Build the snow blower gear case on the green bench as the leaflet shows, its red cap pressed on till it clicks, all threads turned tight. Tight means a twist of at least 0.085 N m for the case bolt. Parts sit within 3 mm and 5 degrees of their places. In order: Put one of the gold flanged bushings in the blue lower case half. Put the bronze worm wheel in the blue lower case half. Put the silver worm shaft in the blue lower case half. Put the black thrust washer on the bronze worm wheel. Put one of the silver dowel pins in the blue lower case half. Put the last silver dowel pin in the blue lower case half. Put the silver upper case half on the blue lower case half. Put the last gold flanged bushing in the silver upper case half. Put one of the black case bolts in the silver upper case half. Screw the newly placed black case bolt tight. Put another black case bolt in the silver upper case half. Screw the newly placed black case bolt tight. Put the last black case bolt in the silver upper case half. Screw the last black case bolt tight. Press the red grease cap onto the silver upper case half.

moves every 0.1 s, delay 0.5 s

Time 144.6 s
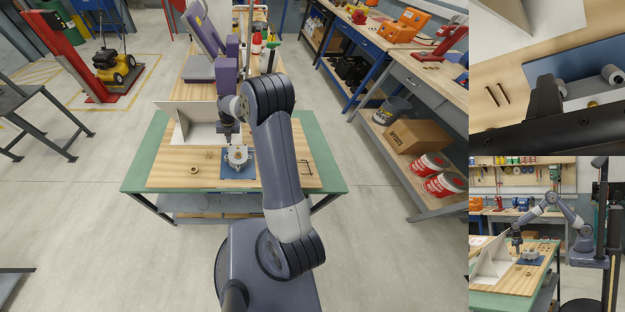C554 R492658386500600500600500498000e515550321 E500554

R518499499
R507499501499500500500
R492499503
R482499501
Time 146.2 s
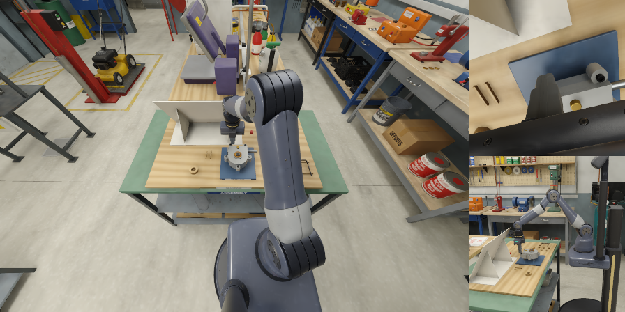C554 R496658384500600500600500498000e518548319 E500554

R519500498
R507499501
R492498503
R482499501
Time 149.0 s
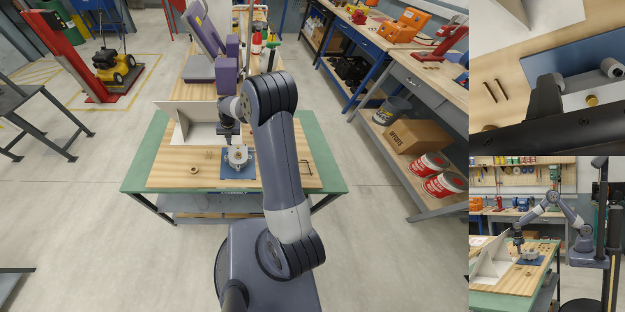C554 R492658383500600501600500498000e516549319 E500554

R487500496
R498500493
R511499494
R520499496
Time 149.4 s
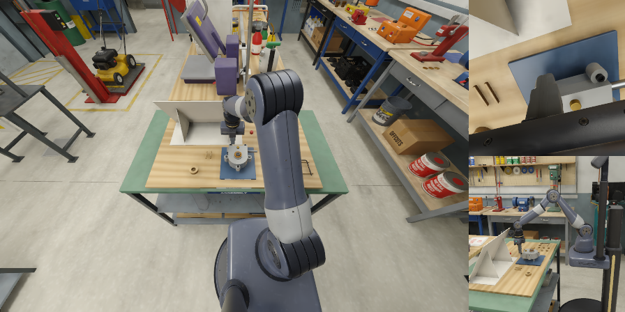C554 R496658384500600500600500498000e518548319 E500554

R518499499
R507499503
R492498507
R483499506
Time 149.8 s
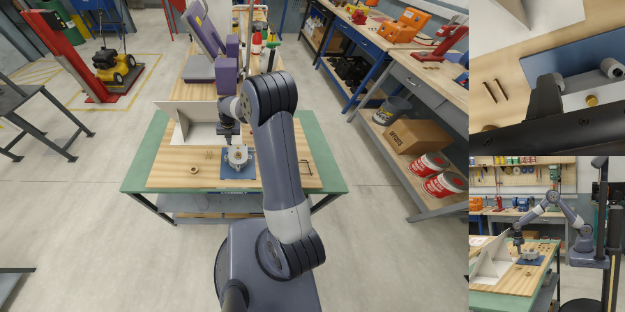C554 R492658383500600501600500498000e516549319 E500554

R487500502
hold
hold
hold
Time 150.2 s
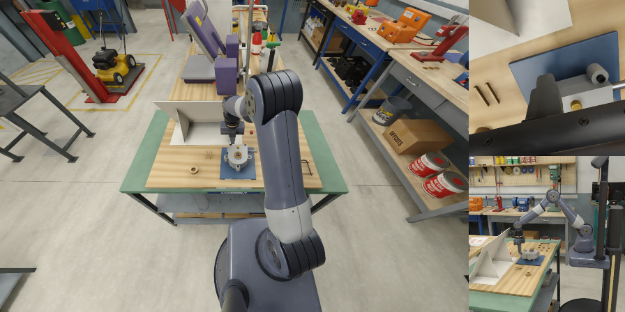C554 R496658385500600500600500498000e518548319 E500554

R501498496
R500498493
R500499492
R503500492
R512500494
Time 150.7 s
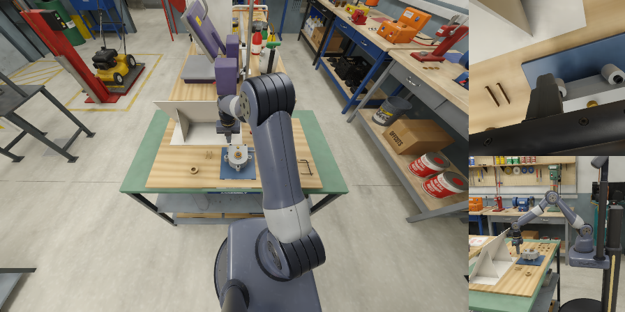C554 R492658386500600500600500498000e516550321 E500554

R520500496
R518499499
R506499501
R491499503
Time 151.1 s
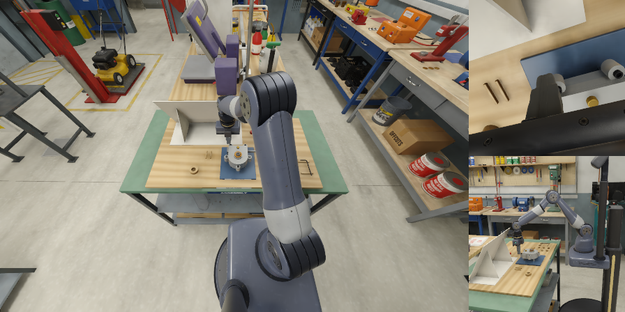C554 R491658384500600500600500498000e516549319 E500554

R482499501
R487499496
R497500493
R511499494
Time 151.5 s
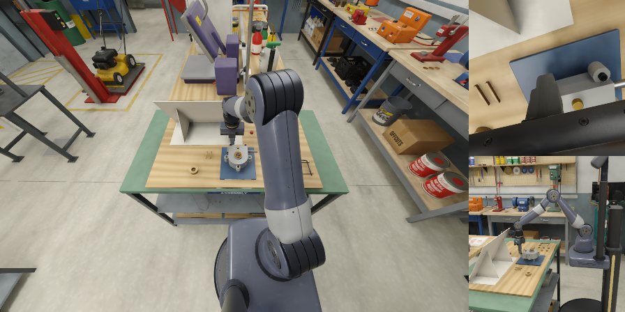C554 R497658383500600501600500498000e518548318 E500554

R520499496
R519499498
R507499501
R492499503
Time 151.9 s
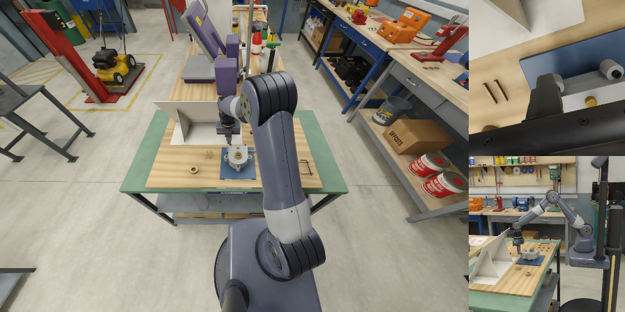C554 R492658384500600500600500498000e516549319 E500554

R483499501
R487499496
R496499493
R506500495
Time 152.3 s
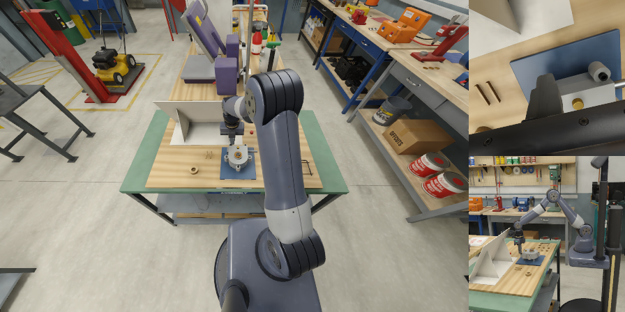C554 R496658383500600501600500498000e518547318 E500554

R511500497
R511500500
R506500504
R497499506
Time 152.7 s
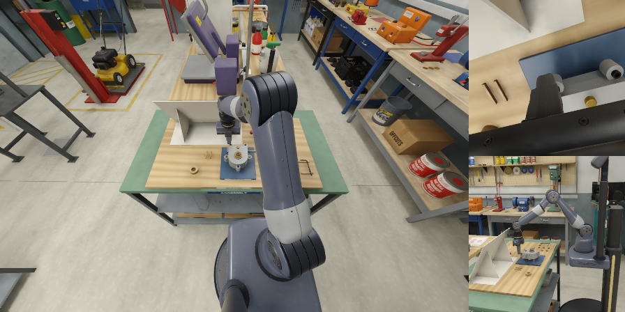C554 R492658384500600500600500498000e516549319 E500554

R492499505
R493499502
hold
hold
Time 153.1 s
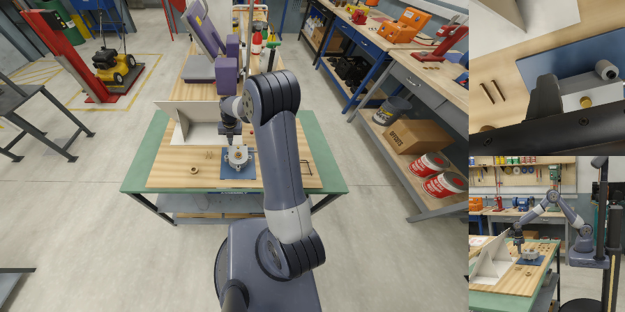C554 R494658384500600501600500498000e517548319 E500554

hold
R501499499500500500514
hold
hold
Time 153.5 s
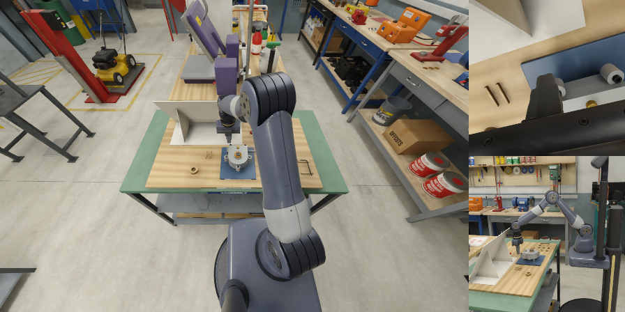C554 R492658386500600500600500498000e516550320 E500554

hold
R504499498
R508500496
R508500493500494501500
R504499490500484501500
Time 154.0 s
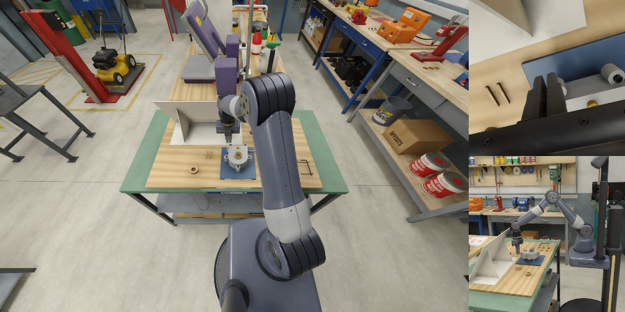C554 R491658386500600500600500498005e516550320 E500554

R500499490500470500500
R497499494500457500500
R498499498500469500486
R501499500500504500500
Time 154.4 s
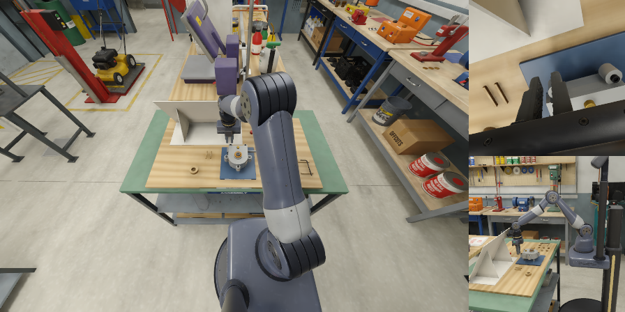C554 R493658385500600500600500498014e516550320 E500554

R503500500500533500500
R505499500501550500500
R505500499501557500500
R505500498500560500500
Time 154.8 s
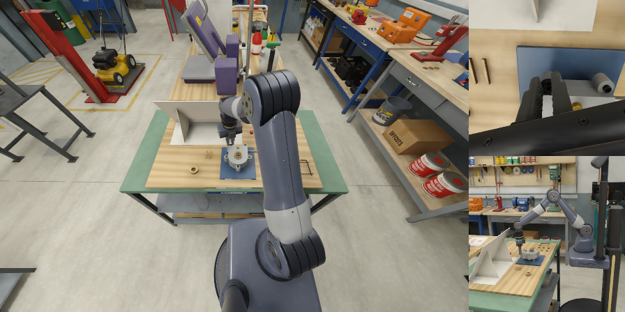C554 R493658382500600500592500540014e517548318 E500554

R503500498500534500506
R500500499500485500500
R497500500500452500500
R496499500500441500500
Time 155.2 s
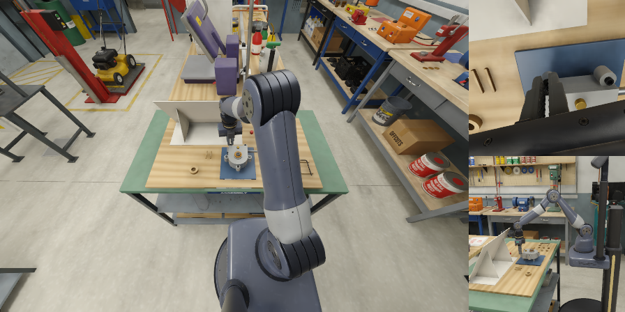C554 R494658382500600500600500505008e517548318 E500554

R496499499500440500500
R497499498500439500500
R499499498500467500486
R502499500500514500500
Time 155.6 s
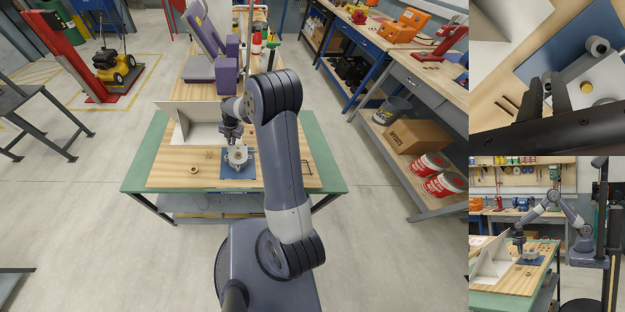C554 R495658382500600500594500467014e517547318 E500554

R504499501500548500500
R505499500500560500500
R505499499501560500500
R505499498501560500500
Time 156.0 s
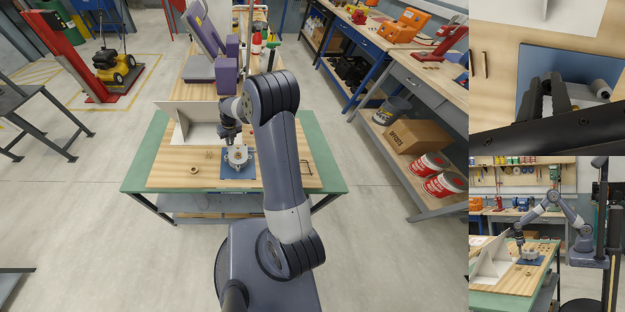C554 R493658382500600500585500552014e516548318 E500554

R503499498500533500510
R500499499499486500505
R497499499499452500500
R496499499500441500500
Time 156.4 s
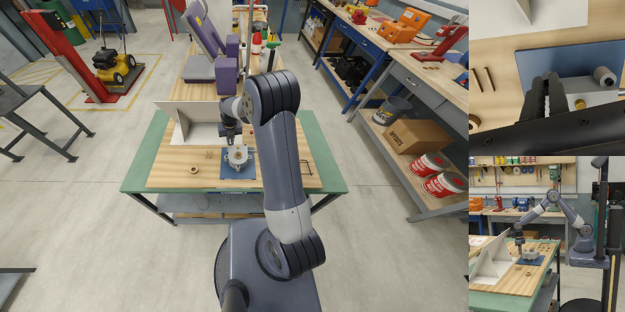C554 R494658382500600500600500506008e517548318 E500554

R496499498500440501500
R497499498500441501500
R499499498500468500486
R502499500500514500500
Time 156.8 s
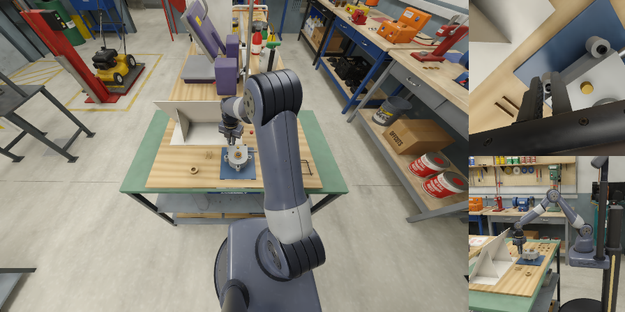C554 R495658382500600500594500467014e517548318 E500554

R504499501500548500500
R505499500500559500500
R506499499500559499500
R505499498500560499500
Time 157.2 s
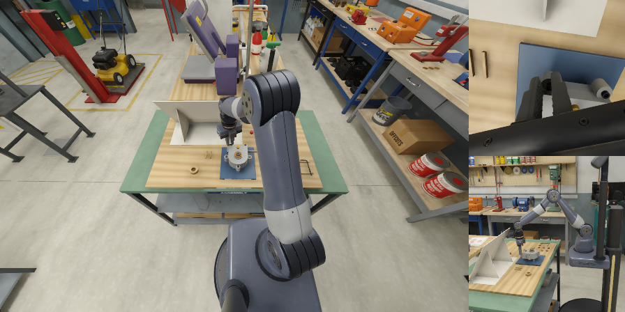C554 R493658382500600500586500552014e517548318 E500554

R503500498500533500510
R500500498500487500506
R496500498500452500500
R496499499500441500500
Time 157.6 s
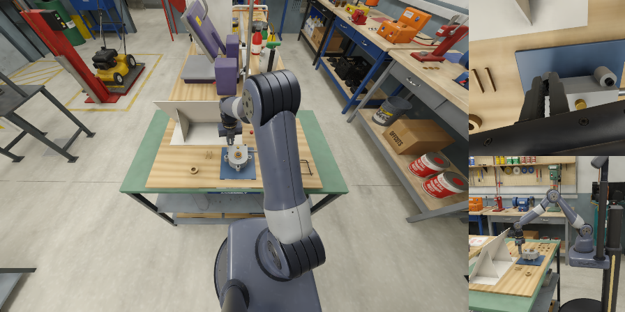C554 R493658382500600500599500517009e517548318 E500554

R497499499500441500500
R497499498500440500500
R498499498500467500486
R502499500500515500500
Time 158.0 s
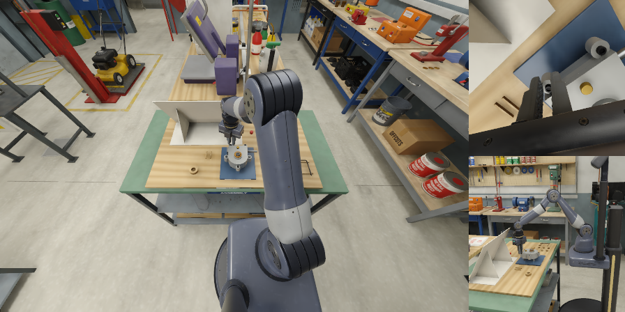C554 R495658382500600500594500467014e517548318 E500554

R504499501500548500500
R505499500500559500500
R505499499500561500500
R505499498501561500500
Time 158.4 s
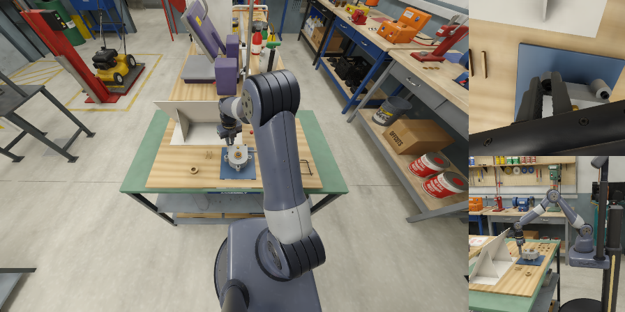C554 R493658382500600500585500553014e516548318 E500554

R503499498501533500510
R500500498500486500505
R497500499499452500500
R496500500499441500500
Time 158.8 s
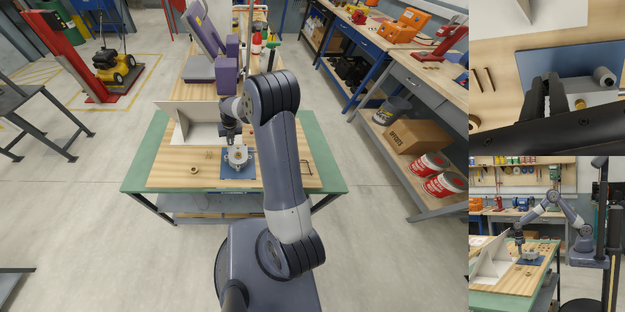C554 R493658382500600500598500517009e517548318 E500554

R496499499500441500500
R497499497500441500500
R499499498500467500487
R502499500500515500500
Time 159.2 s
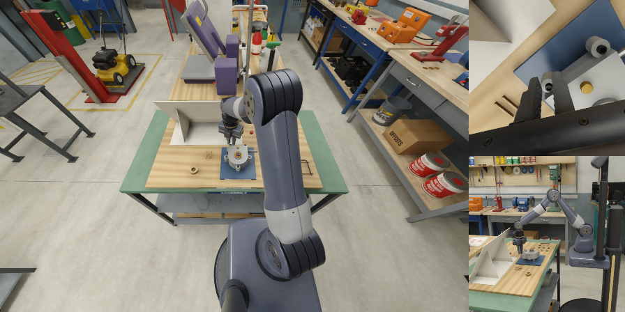C554 R495658382500600501594500467018e517547318 E500554

R504499501500548500500
R505499500501559500500
R505499499501560500500
R505499498500559500500
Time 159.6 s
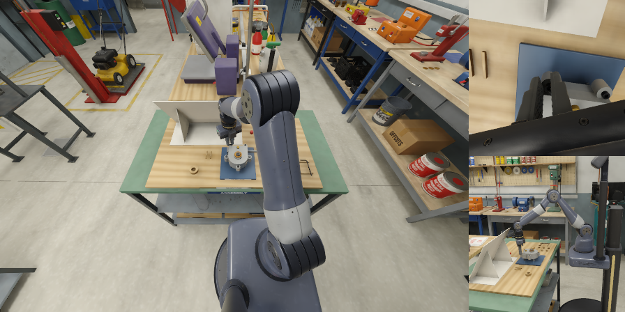C554 R493658382500600500585500552013e516548318 E500554

R503499497500534500510
R500499498500487500505
R497500499500452500500
R496500499499442500500
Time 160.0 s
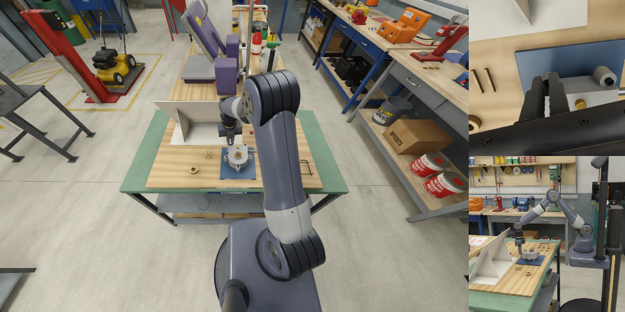C554 R494658382500600500600500505009e517548318 E500554

R497499498499445500500
R498499498500454501500
R499499499500473501500
R501499499500498500500
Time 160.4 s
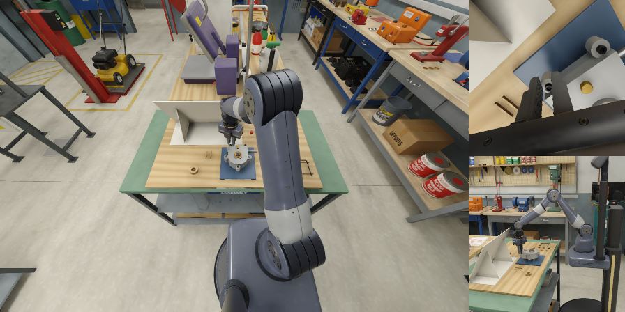C554 R495658382500600501594500467013e517547318 E500554

R502499498500509500487
R502498498500507500500
hold
hold
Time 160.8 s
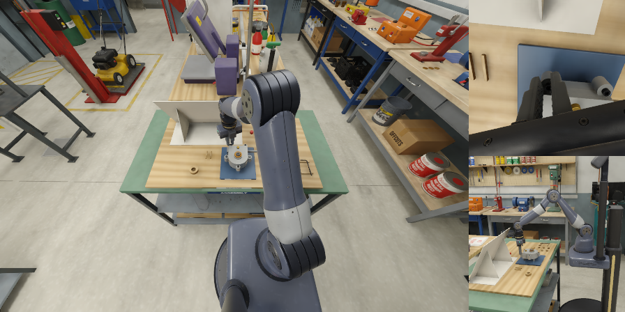C554 R493658382500600500593500538013e517548318 E500554

hold
hold
R502499499500514500500
R503499500500528500500
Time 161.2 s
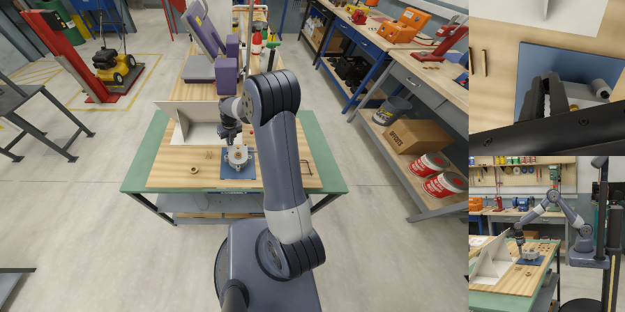C554 R493658382500600500590500543009e517548318 E500554

R503499499500533500500
R503499499500533499500
R503499499501533499500
R503499499501530500510
R502499499500519500506
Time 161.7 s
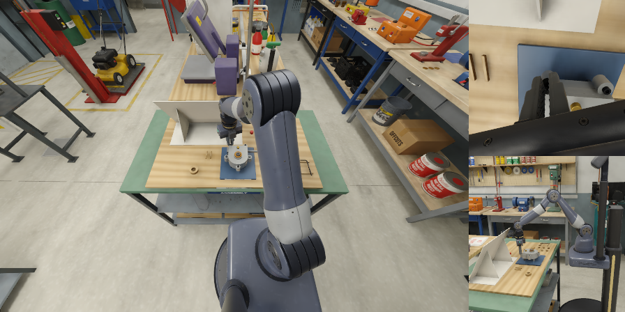C554 R493658382500600500595500530009e517548318 E500554

R501499499500507500500
hold
hold
hold
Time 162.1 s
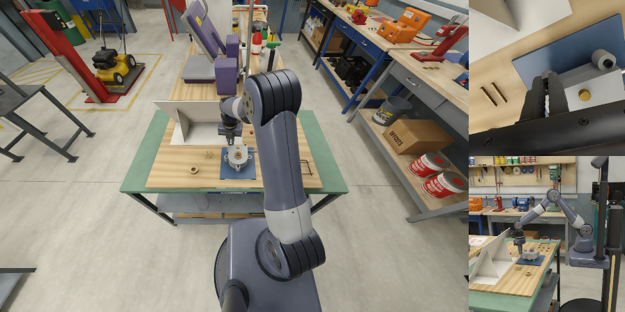C554 R494658382500600500598500481008e517547318 E500554

R503484500500499500500
R508471500500495501500
R524476503501484502500
R540489506503473503526
R547500510504468503500
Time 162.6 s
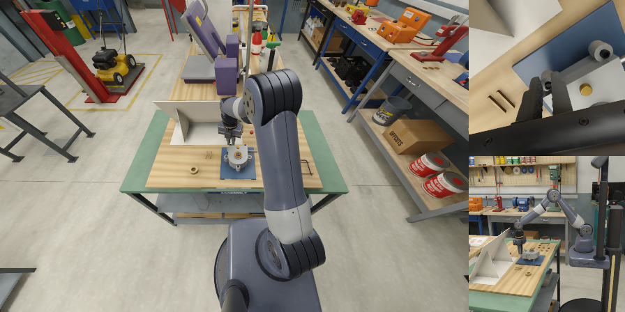C554 R494658382500600500595500470014e517547318 E500554

R546507514504467502500
R543511520504466502500
R538511527505467502500
R533511534506466501500
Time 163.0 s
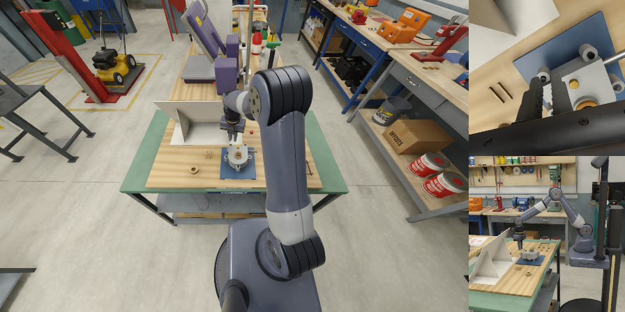C554 R499650383499600501598501481014e521544315 E500554

R527511538506468501500
R518512537505473501500
R509513532505480500500
R498514527503489500500
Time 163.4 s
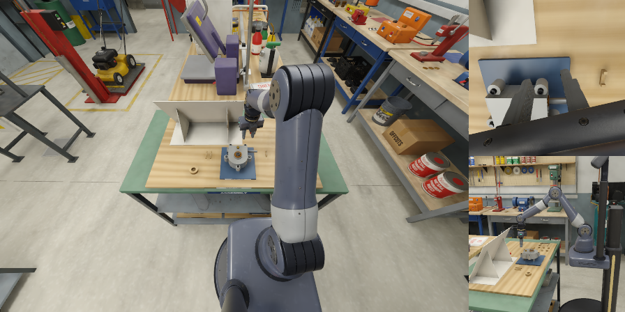C554 R516651388494600505597504523037e531544317 E500554

R489515523502495500500
R485515519
R486513515
R492507508
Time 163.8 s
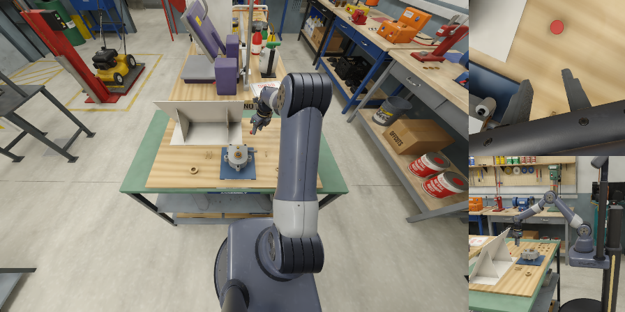C554 R530657403489599508575503566040e537554328 E500554

R497502502
R500499499500500500500
hold
hold
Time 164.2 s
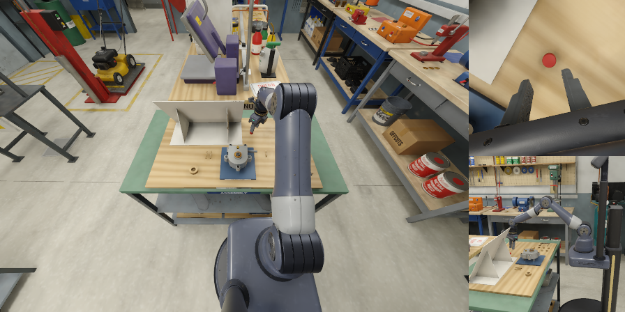C554 R527664415487599510564500577040e536563336 E500554

R501507502
R501516504
R501520503
R501516501
